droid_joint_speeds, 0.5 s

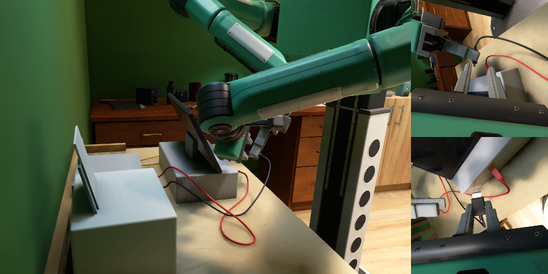R joints 99 -6 -121 115 -127 74 6, 441 104 100, 54 7 -84, -65 -60 -47, 20. L joints 86 36 -108 84 -38 85 157, 505 136 131, -70 -42 -58, 50 30 -81, 28. Torso joints 683. Camera 988 694 372, -53 -80 -28, -84 55 4

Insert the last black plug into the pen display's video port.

[0.13, 0.19, -0.36, 0.22, 0.24, -0.41, -1.01, 1.00, 0.31, -0.14, -0.11, 0.37, -0.76, -0.07, -0.22, 0.75, 0.001]
